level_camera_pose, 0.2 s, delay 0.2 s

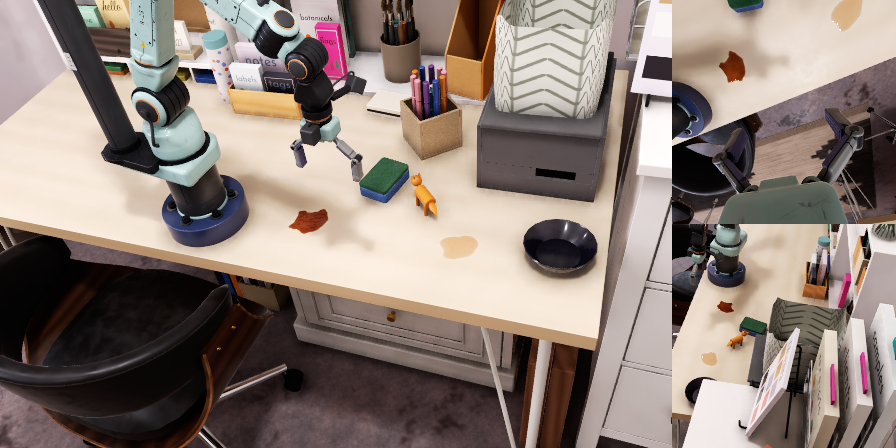R -105 626 769, 0 100 0, 87 0 -49, 92. Camera 1584, -10 69 72, 99 15 0
R474656442500600500587500451092

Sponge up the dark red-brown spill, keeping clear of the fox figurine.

R475659446503600505587500450082
